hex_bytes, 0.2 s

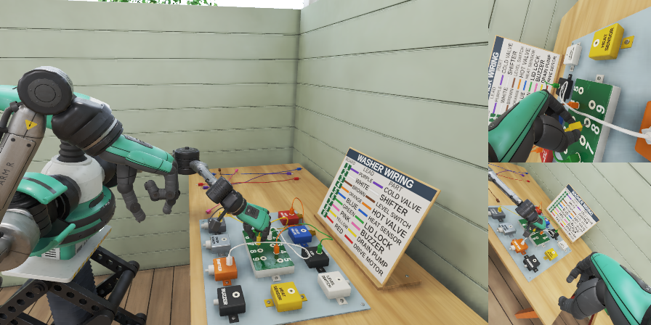R -146 216 407, 1 100 0, 84 -1 54, 15, tips 15 26 125, 15 68 125, 7 44 74, -10 40 66, -21 39 59. L 48 515 775, 13 90 41, -95 -1 32, 3, tips 17 -33 125, 16 -56 126, 6 -45 63, -10 -43 57, -22 -42 51. Base. Camera 594, 0 32 95, 100 0 0

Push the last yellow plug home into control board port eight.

800800800800800800D6D80080080080080080080080080080080080080080080080E7DB81A788808879FFF800800800800800800800800800800800800800800800800800800
